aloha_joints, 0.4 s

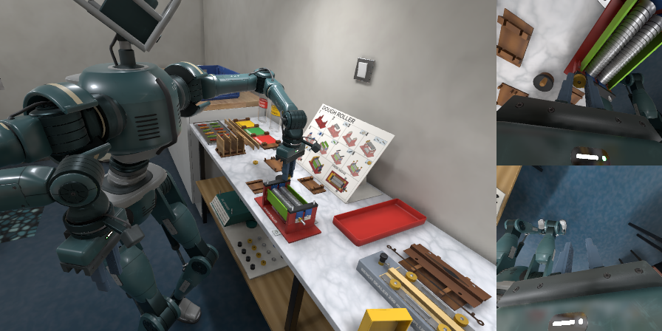R joints 96 96 -95 139 -89 91 28, 270 -346 174, 0 1 -100, 26 -96 -1, 25. L joints 95 58 -106 109 -92 78 -148, 431 268 116, 0 0 -100, -33 -95 0, 22. Torso joints 405. Base. Camera 623 -551 597, -34 81 -48, 91 41 4
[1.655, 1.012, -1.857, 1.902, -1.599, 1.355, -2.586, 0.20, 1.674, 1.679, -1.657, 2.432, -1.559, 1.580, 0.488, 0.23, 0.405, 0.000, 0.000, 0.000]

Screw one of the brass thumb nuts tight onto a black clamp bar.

[1.647, 1.011, -1.847, 1.901, -1.603, 1.358, -2.856, 0.30, 1.674, 1.678, -1.657, 2.432, -1.559, 1.580, 0.489, 0.23, 0.405, 0.000, 0.000, 0.000]
